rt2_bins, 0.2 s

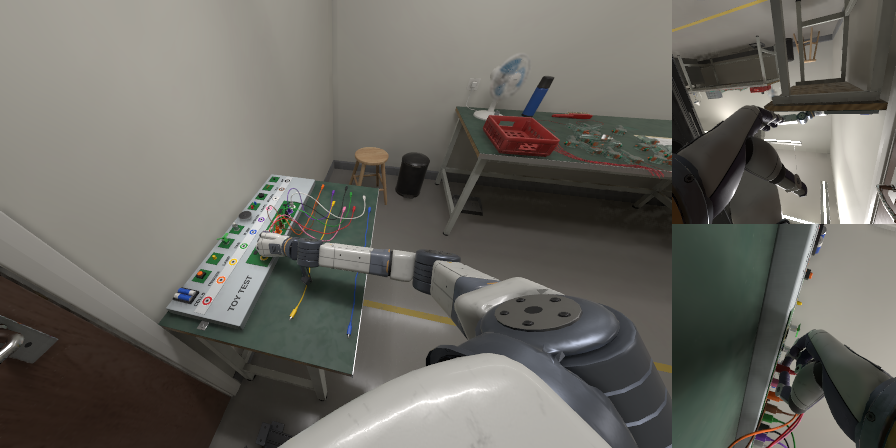R 680 -99 794, 89 -17 -43, 21 98 5, 0, tips 16 36 105, 18 56 108, 7 45 63, -11 43 56, -22 42 51. L 91 278 675, 68 -20 70, -24 85 47, 96, tips 15 12 123, 21 -106 124, 4 -106 125, -13 -107 122, -28 -104 102. Base. Head -30 44. Camera 119 -40 1375, 62 -35 -70, -50 -87 0

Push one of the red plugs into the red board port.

0 128 129 133 128 128 128 255 128 129 127 128 128 128 128 128 128 128 128 128 128 128 128 128 128 128 128 128 128 0 128 128 128 128 128 128 128 128 128 128 128 128 128 128 128 128 128 128 128 128
